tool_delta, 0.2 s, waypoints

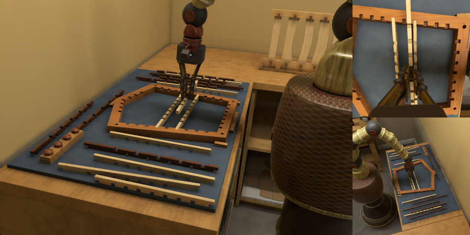R 59 444 1157, -3 100 1, 97 3 -25, 9. Base. Camera 537, 2 42 91, 100 -4 0

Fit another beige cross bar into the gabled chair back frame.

R463575512498499501491 B500500500
